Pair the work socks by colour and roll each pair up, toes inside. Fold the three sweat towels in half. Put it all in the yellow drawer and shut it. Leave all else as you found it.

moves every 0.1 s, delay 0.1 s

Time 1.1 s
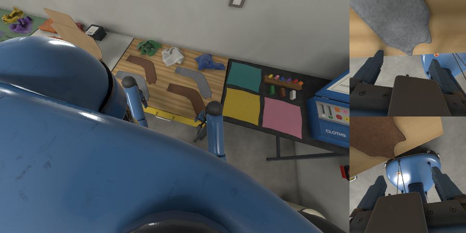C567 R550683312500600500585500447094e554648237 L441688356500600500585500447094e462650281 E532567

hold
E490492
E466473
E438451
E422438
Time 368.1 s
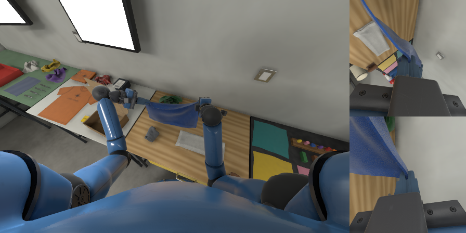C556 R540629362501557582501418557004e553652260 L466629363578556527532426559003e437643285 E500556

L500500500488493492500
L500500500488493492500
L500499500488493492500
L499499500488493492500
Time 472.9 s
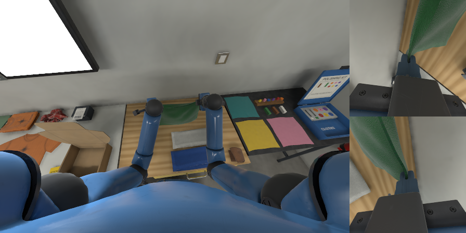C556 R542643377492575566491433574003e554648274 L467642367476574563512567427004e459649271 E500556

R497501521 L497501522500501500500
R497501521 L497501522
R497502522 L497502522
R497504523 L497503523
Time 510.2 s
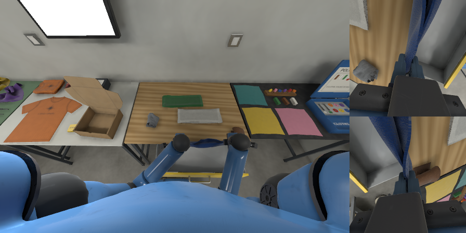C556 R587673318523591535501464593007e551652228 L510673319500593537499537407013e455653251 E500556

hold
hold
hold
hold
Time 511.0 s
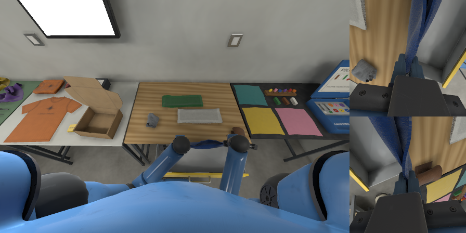C556 R587673315526590534500464593007e550651224 L510674315500593537499537407013e453653249 E500556

R500516490498501496500 L500516490497500500500
R500522496497501499500 L500522496496500500500
R500525499497500500500 L500524499497500500500
R500525500 L500524500498500500500
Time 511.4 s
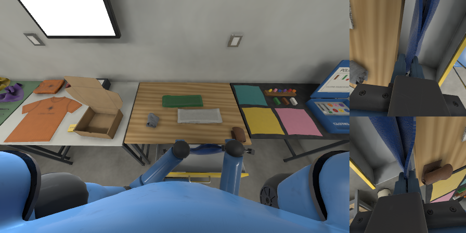C556 R587680311531590530501468595007e550649219 L510681311499594533499533406013e451653247 E500556

R500524502 L499523503500500500500
R500522505502500500500 L499522505502500500500
R500521507503500500500 L500522507503500500500
R500522508503500500500 L500522509503500500500
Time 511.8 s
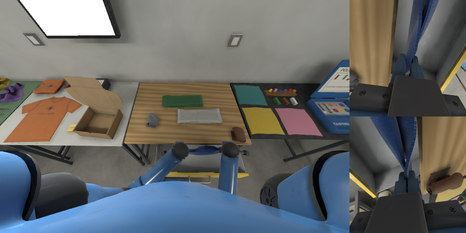C556 R587692313531590531500467595007e550649218 L510693313499594533499533406013e448653245 E500556

R500522510504500500500 L500521510504500500500
R500521510505499501500 L500521510505501499500
R500520510505499502500 L500521510506501499500
R500519510506499503500 L499519510506500500500
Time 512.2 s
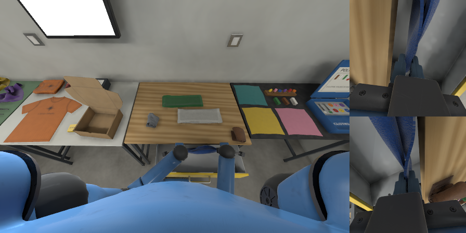C556 R587701316531588535500463593007e550649218 L510701317500593538499538407013e448653245 E500556

R500515508506499503500 L499515508505500500500
R500510506504499502500 L500510506503500500500
L500505503502500500500
R500501501
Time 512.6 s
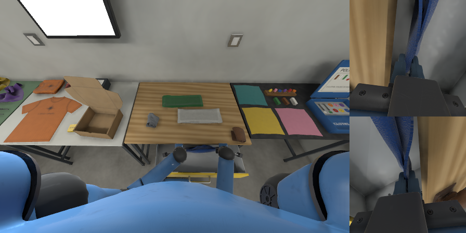C556 R588708320527587542501456590007e549649219 L510708320500590544499544410013e447653244 E500556

hold
hold
hold
hold
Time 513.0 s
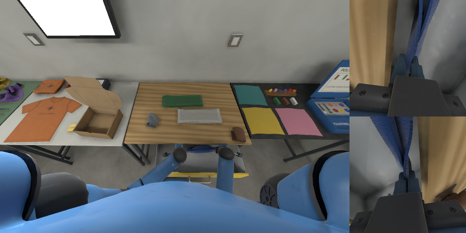C556 R588708320527587542501456590007e549649219 L510709321500589545499545411013e447653244 E500556

hold
hold
hold
hold
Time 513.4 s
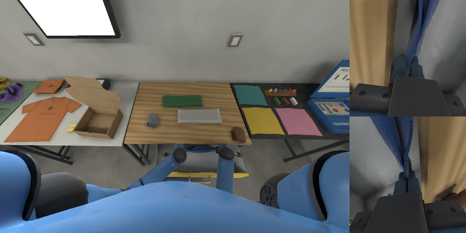C556 R588708320527587542501456590007e549649219 L510709321500589545499545411013e447653244 E500556

hold
hold
hold
R500504500 L500504500
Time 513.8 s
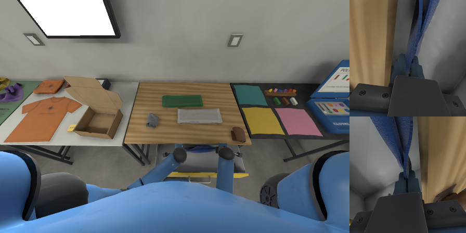C556 R588708320527587542501456590007e549649219 L510709321500589545499545411013e447653244 E500556

R500509499 L500509500
R500513499499500500500 L500513499499500500500
R500516497498500500500 L500516497497500500500
R500517492495499501500 L500516492494500500500
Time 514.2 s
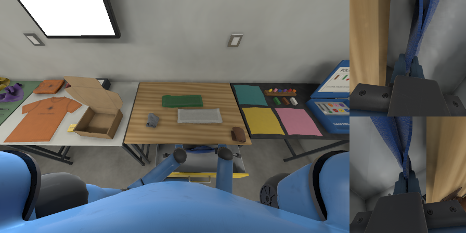C556 R588713320527587541501457590007e549650220 L510713320500590544499544410013e448653245 E500556

R500516486492499501500 L500515486492500500500
R500515484491500502500 L500515484491500500500
R500514484491500503500 L500515484491500500500
R500514484491499503500 L499515484491500500500
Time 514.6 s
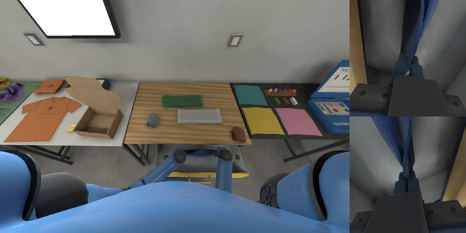C556 R588720314524592531501468595007e549650221 L510720315500594533499533406013e448653245 E500556

R500514484490499503500 L499514484491500500500
R500515484490499503500 L500514485490500500500
R500515485490499504500 L500514485490500500500
R500515485490500504500 L500515485490500500500
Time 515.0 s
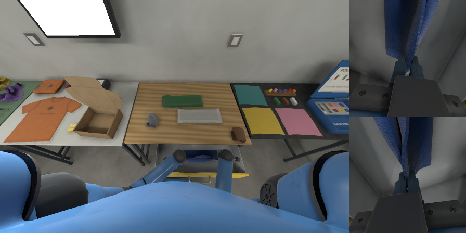C556 R588728306518597516500484599007e549651225 L509728307499599517499517401013e450653246 E500556

R501514485489500504500 L500515486490500500500
R500515486489499505500 L500515486489500500500
R500515487489500505500 L500515487489500500500
R500512490490500504500 L499512490491500500500
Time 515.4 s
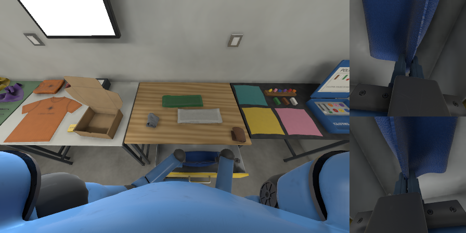C556 R588734301511599502501498600007e550652229 L509734301499600503499503400013e452653248 E500556

R500508494493500503500 L500508494494500500500
R500504497497500502500 L500504497496500500500
hold
R500499499499500500500
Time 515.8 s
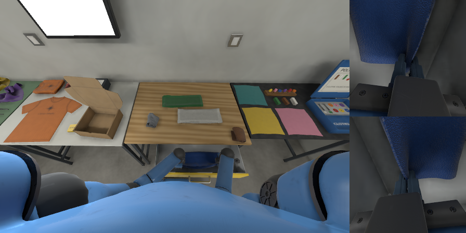C556 R587737298507600494501506600007e551652233 L509737299499600494499494400013e454653250 E500556

R500499500
hold
hold
hold
R500500500500500500513 L500500500500500500510
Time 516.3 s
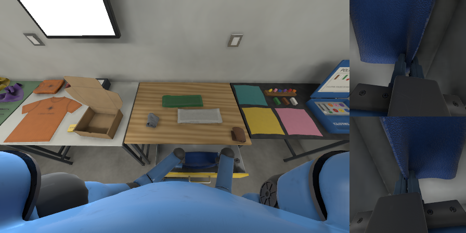C556 R588737298507600493501507600007e551652233 L509737299499600494499494400013e454653251 E500556

R500500499 L500500499500500500507
hold
hold
hold
hold
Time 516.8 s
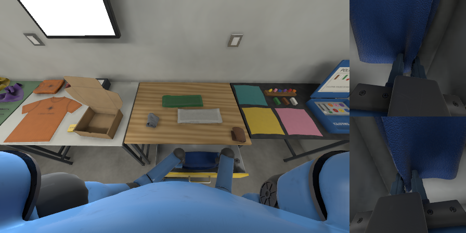C556 R588737298507600494501506600020e551652233 L509737299499600494499494400020e454653251 E500556

R500500499500500500511 L500500499500500500511
R500500497 L500500497
R500499495499500500511 L500499495499500500522
R500499494 L500499494
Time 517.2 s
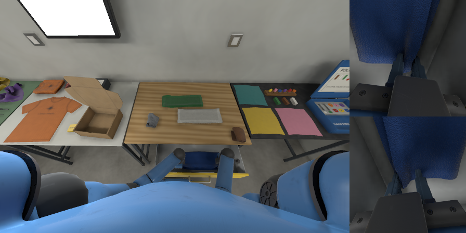C556 R588737297507600493501507600031e551652233 L509737298499600494499494400025e454653250 E500556

R500498494499500500500 L500498494
R500496495 L499496495
R500493496 L500493497
R500489498 L500489499
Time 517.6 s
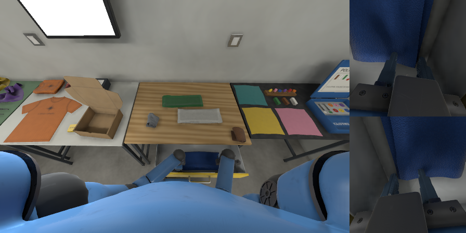C556 R588736295507599492501508600042e550652232 L509736296499600493499493400042e453653249 E500556

R500483502502500500503 L500484501501500500503
R500477504503500500500 L500478503503500500500
R500474505503500499506 L500474505503500500506
R499474506504500498500 L500473506504500500500
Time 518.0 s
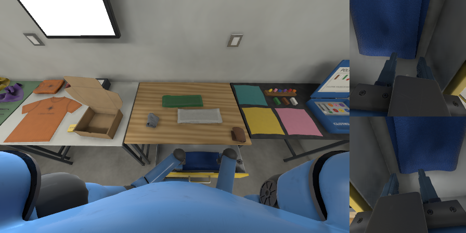C556 R588729295507600494500505600042e549652229 L509729296499600495499495400042e451653247 E500556

R499481505503500499500 L500480506
R500491503 L500492503
R501498502501500500500
L500500500
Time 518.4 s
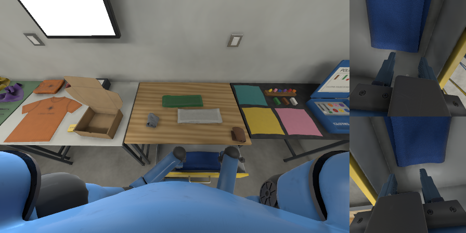C556 R588720298509600499501501600048e548651227 L509721298499600499499499400048e450653247 E500556

L500500500501500500500
L500500499
hold
hold
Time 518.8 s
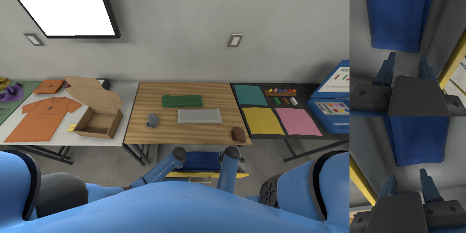C556 R588721298509600499501501600048e548651227 L509721298499600500499500400048e450653246 E500556

R500500500
hold
R499495501501500499500 L500494501501500500500
R498485503503500498500 L501484503503500500500
R498474507505500498505 L501474507505500500505
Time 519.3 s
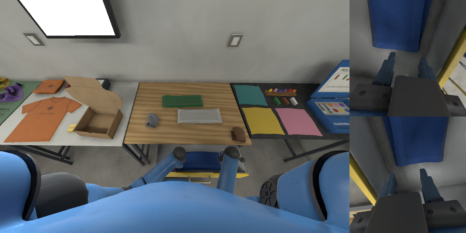C556 R587719298510599500501500600048e548651226 L509719298499600501499501400048e449653246 E500556

R498466512507500497500 L502465513507500500500
R498462517509501496506 L502461518509500500506
R499462521509501497500 L503461521509500500500
R501464526508500498500 L503463525509500500500
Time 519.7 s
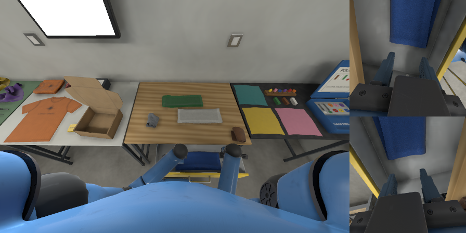C556 R587702305516598513501486599048e548650224 L511701306500599514499514401054e450653247 E500556

R503465532508500499500 L502465531508500501500
R503470536508500500500 L502470536507500501500
R503478538506499501500 L503477538506500500500
R503484539503499502500 L503483539
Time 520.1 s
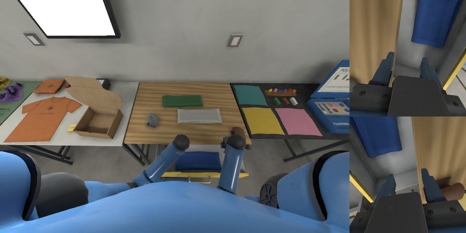C556 R588689319516596524501476597054e551652230 L511689319499597524499524403054e455653251 E500556

R504488540499500503500 L503488540500500500500
R504491542497499504500 L503491542498500500500
R504493544497499504500 L503493544497500500500
R504495544497499503500 L503495544497500500500
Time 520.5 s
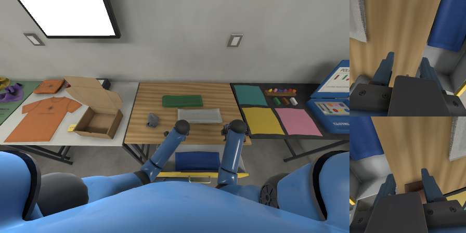C556 R589685337511597522501478597054e558653249 L513684337500597523499523403054e463651263 E500556

R504496544497499503500 L503496543497500500500
R504500542497500504500 L503500542497500500500
R503505541496500504500 L503505541496500500500
R503510540495499503500 L502509540495500500500
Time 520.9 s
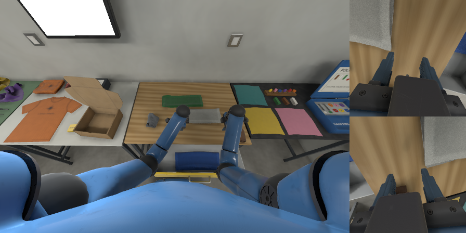C556 R591684356506598517501483599054e565649271 L514684356499598518499518402054e471644279 E500556

R502514540494499503500 L502513540494500500500
R501514535495500503500 L502515535495500500500
R501512525497500502500 L501512525497500500500
R501508513499500501500 L501508514
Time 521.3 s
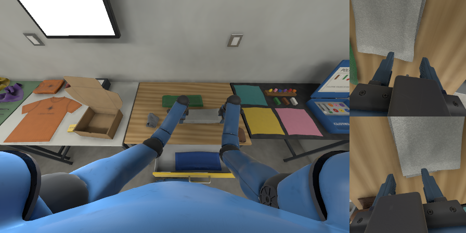C556 R592690372501600508501492600054e569641289 L515690372499600509499509400054e477633295 E500556

R501502504 L501502504500500499500
L500499499
hold
hold
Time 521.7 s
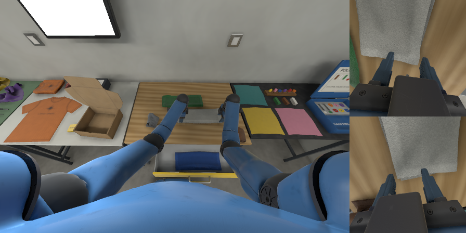C556 R593691375500600508501492600054e571638294 L515691375500600508499508400054e478629300 E500556

R500503501 L500503500
R499506500 L500507500
R499508500 L500510499
R499511499500500500503 L500511498500500500503
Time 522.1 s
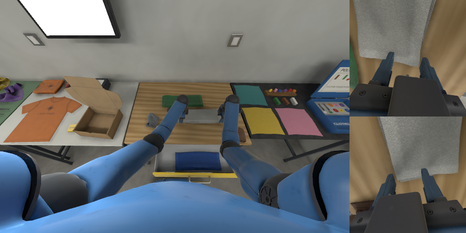C556 R592693375500600508501492600054e570638293 L515693375500600508499508400054e478629300 E500556

R498512499 L501512499501500500500
R498512499 L501513499
R499509500501500500500 L501510499
R500506500 L500507499
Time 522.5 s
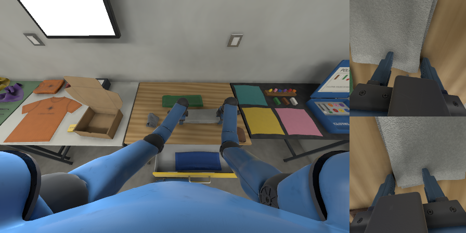C556 R592699375500600508501492600057e570638293 L516699375500600509499509400057e478629300 E500556

hold
hold
L500503500
hold
hold
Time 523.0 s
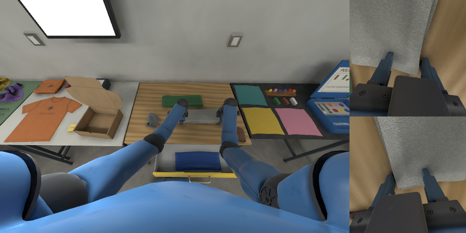C556 R592699375501600509501491600057e570639293 L516699375500600510499510400057e478629300 E500556

R499502501500500500496 L500502501500500500496
R499502502500500500490 L500502502500500500490
R500502503500500500500 L500502503501500500500
R500502503501500500484 L500502504502499500490
R500502503501500500500 L500503503501499501490
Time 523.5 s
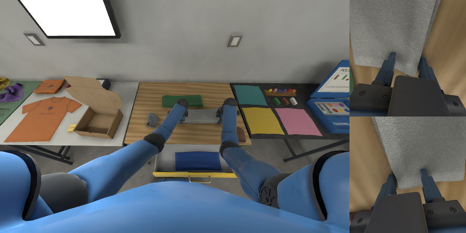C556 R592699376501599511501489599041e570639293 L516699376500599512499512401047e478629300 E500556

R500502503501500500490 L500502504501500500490
R500502504502500500500 L500502503502500500495
R500502503502500500495 L500502503503500500490
R500502503503500500500 L500502503503500500500
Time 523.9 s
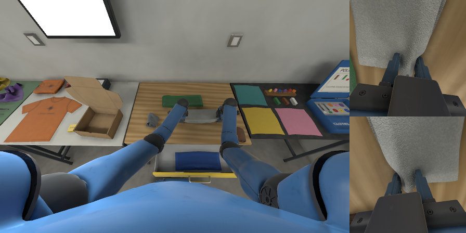C556 R592699378501599514501486599027e570639293 L516699378499599515499515401028e478629300 E500556

R500502503504500500500 L500503503503500500500
hold
hold
L500503501500500500500
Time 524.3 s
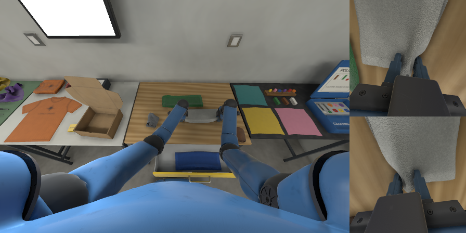C556 R592699379501598518501482598026e570640292 L516699379500598518499518402027e478631299 E500556

hold
R500502502500500501493 L500503502500500500490
R500502503501500501500 L500503503501500500490
R500501504502500500490 L500502504502500500490
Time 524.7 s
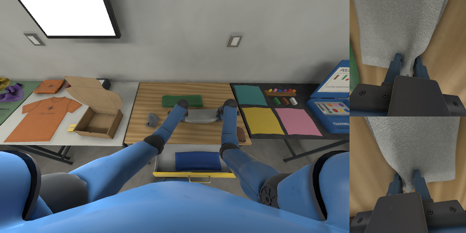C556 R592699379500598518501482598026e570640292 L516699379500598518499518402028e478631299 E500556

R500501505501500500490 L500502505
R500501505500500500490 L499502504500500500494
R500501502500500500496 L499502503
hold
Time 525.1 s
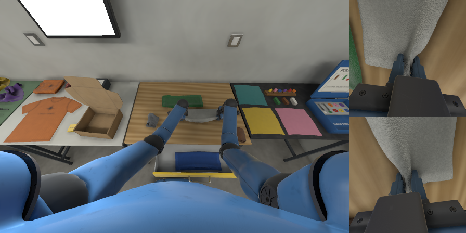C556 R592699380500598520501480598018e570639292 L516699380500598520499520402019e478630299 E500556

hold
R500502500499500500492 L500502500500500500490
R500502501
L499502500
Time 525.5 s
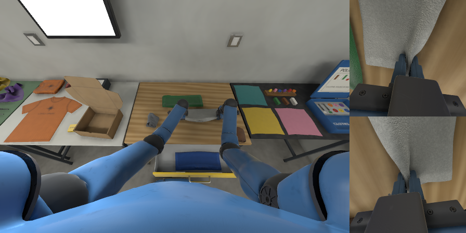C556 R592699381500598520501480598012e570639292 L516699381500598521499521402012e478630299 E500556

hold
L499502501500500501495
R500502500500500500500
L500502500499500500494
L500502500499500500494
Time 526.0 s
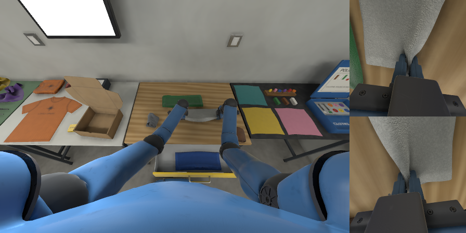C556 R592699381501598520501480598011e570639292 L516699381499598521499521402011e478630299 E500556

L499502500500500500495
R500501500 L500502500500500500495
L500502500499499500495
R500502500500500500490
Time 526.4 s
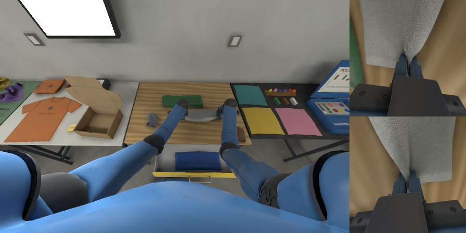C556 R592699381501598520501480598011e570639292 L516699381500598521499521402010e478630299 E500556

hold
hold
hold
hold
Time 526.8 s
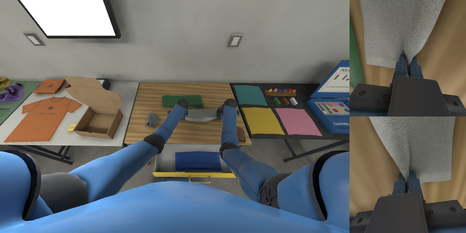C556 R592699381501598520501479598010e570640292 L516699381500598521499521402010e478630299 E500556

hold
R500497500 L500497500500500501500
R500491500500500500500 L500492500501500501500
R500485499502500500500 L500486499502500500500
R499480498503500500500 L500480498503500500500
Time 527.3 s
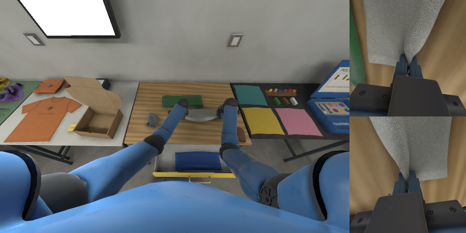C556 R592696380501598521501479598009e570640291 L516696380499598522499522402009e478631298 E500556

R499477496503500500500 L500477497503500500500
R499477494503500500500 L500477495503500500500
R499478493503500500500 L499478493503500500500
R499480493503500500500 L499480492503500500500
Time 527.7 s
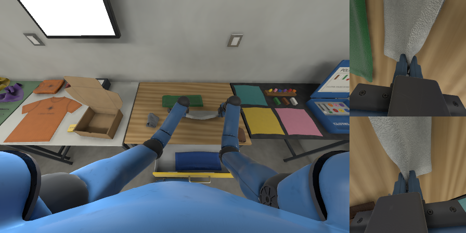C556 R591686378501597526501474597009e569642288 L516686379500597526499526403009e477634295 E500556

R499485494 L499484494
R499489495501500500500 L499490495501500500500
L500495497
hold
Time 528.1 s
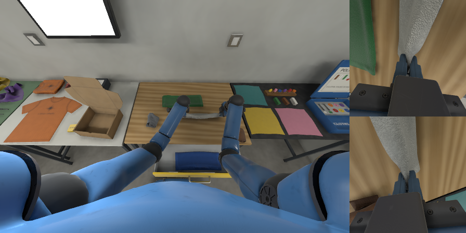C556 R591680376501596528501472596009e568643285 L516680376500596528499528404009e476636291 E500556

R500500500
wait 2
R500500500501500500500 L500499500501500500500
R499499499 L500499499
R499494494501500500500 L499494495501500500500
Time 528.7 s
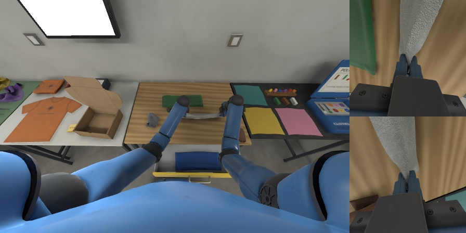C556 R591680376501596528501472596009e568643285 L516680376500596529499529404009e476636291 E500556

R499488489502500499500 L498488489502500500500
R498481483503500498500 L498483482502500500500
R497479476503501497500 L498480476503500500500
R497483473503501497500 L497483473503500501500
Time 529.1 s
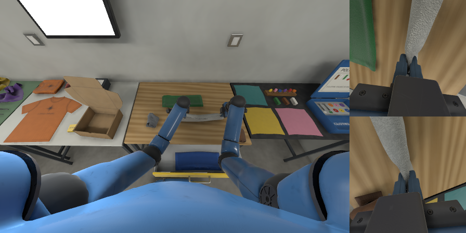C556 R590675371502595530500470595009e567645280 L515675371500595531499531405009e474639287 E500556

R497490472503501497500 L497490471503500501500
R497495471502501496500 L497495470
R497497470501501496500 L497497470501500500500
R497498468501502496500 L496498469501500500500
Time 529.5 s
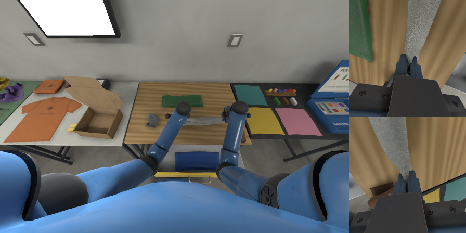C556 R589670359508594534500466594009e564650270 L514670359499594535499535406009e471645278 E500556

R497499467501502496500 L496499467501500500500
R497499466501501496500 L497499466501500500500
R497498466501501496500 L497499466501500500500
R497499466501502496500 L497500466501500500500
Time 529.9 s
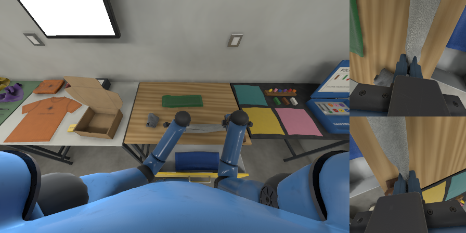C556 R587669344514593535500465594009e560653256 L512670344500593536499536407009e467649267 E500556

R497500466501502496500 L498501466
R498502464501502495500 L498502464
R498504462500502494500 L497504462
R498505464500502494500 L498505463
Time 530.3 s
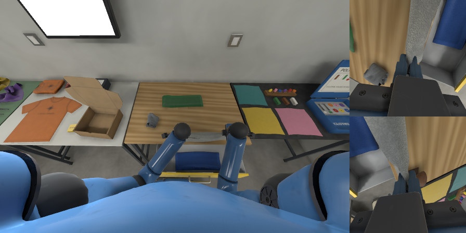C556 R586670328522591536501463593009e555653239 L511670329500593537499537407009e461652257 E500556

R498506468500502495500 L498507468
R499510475499502496500 L499511476499500500500
R500515483498501497500 L500515484498500500500
R500525490496501498500 L500524490496500500500
